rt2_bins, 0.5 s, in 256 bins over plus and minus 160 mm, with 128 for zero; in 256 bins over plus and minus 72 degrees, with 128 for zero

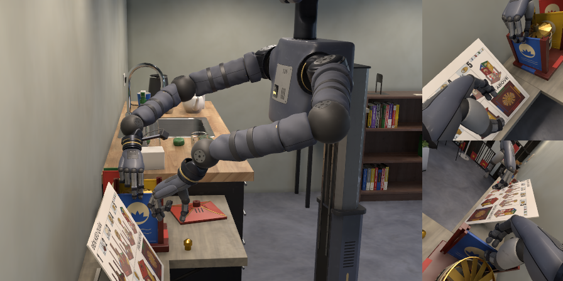R 581 11 188, 2 8 -100, 12 99 8, 12, tips 15 34 124, 23 60 125, 6 60 125, -10 41 59, -22 41 52. L 521 250 203, -7 -12 -99, -87 50 0, 44, tips 15 -17 124, 23 -76 126, 6 -77 126, -10 -40 66, -22 -39 59. Base. Camera 771 1583 735, -25 -94 -23, -97 26 1

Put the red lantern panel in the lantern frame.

0 130 90 194 127 129 127 214 128 127 128 128 130 128 128 129 128 128 128 130 128 128 130 128 128 128 128 128 128 139 128 128 128 128 128 128 128 128 128 128 128 128 128 128 128 128 128 128
